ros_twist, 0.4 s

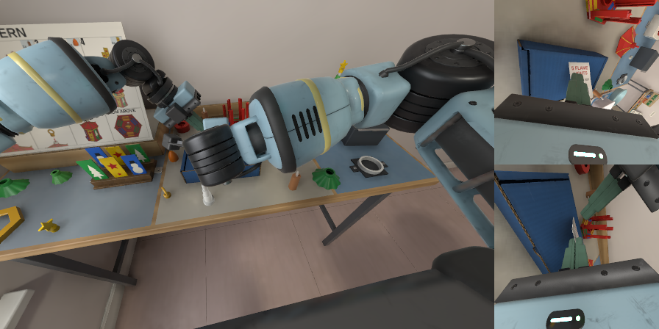R 568 -9 109, 82 -4 -58, 57 -3 82, 0. L 630 29 108, -1 -56 -83, -2 -83 56, 0. Base. Camera 225 -14 394, 66 -12 -74, -19 -98 0

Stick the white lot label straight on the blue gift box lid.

right_twist: {linear: {x: -0.024, y: 0.000, z: -0.071}, angular: {x: 0.00, y: 0.00, z: 0.00}}
right_gripper: {position: 0.000}
left_twist: {linear: {x: -0.015, y: -0.096, z: -0.057}, angular: {x: 0.00, y: 0.00, z: -0.07}}
left_gripper: {position: 0.000}
cmd_vel: {linear: {x: 0.000, y: 0.000}, angular: {z: 0.000}}
